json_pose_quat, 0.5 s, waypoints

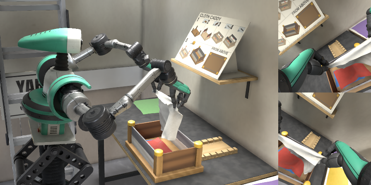R 461 -382 1138, -1 13 -99, 100 0 -1, 0, tips 16 40 125, 25 49 125, 6 49 125, -10 43 56, -22 42 51. L 459 -185 1144, 0 -8 -100, -100 0 0, 0, tips 13 -40 125, 24 -49 125, 7 -51 127, -10 -43 56, -22 -42 51. Base. Camera -203 -1527 1660, 37 87 -34, 92 -39 2
{"right": {"position": [0.461, -0.382, 1.138], "rotation": [0.049, -0.705, -0.706, -0.042], "gripper": 0.000, "thumb": [0.016, 0.040, 0.125], "index": [0.025, 0.049, 0.125], "middle": [0.006, 0.049, 0.125], "ring": [-0.010, 0.043, 0.056], "little": [-0.022, 0.042, 0.051]}, "left": {"position": [0.459, -0.185, 1.144], "rotation": [0.026, 0.708, -0.705, 0.029], "gripper": 0.000, "thumb": [0.013, -0.040, 0.125], "index": [0.024, -0.049, 0.125], "middle": [0.007, -0.051, 0.127], "ring": [-0.010, -0.043, 0.056], "little": [-0.022, -0.042, 0.051]}, "base": [0.000, 0.000, 0.000]}

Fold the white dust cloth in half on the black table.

{"right": {"position": [0.460, -0.384, 1.138], "rotation": [0.050, -0.705, -0.706, -0.045], "thumb": [0.021, 0.081, 0.101], "index": [0.016, 0.028, 0.115], "middle": [0.004, 0.029, 0.112], "ring": [-0.011, 0.042, 0.056], "little": [-0.021, 0.041, 0.051]}, "left": {"position": [0.459, -0.184, 1.144], "rotation": [0.025, 0.708, -0.705, 0.028], "thumb": [0.020, -0.083, 0.100], "index": [0.017, -0.029, 0.115], "middle": [0.003, -0.029, 0.112], "ring": [-0.011, -0.043, 0.056], "little": [-0.021, -0.042, 0.051]}, "base": [-0.014, -0.030, 0.001]}
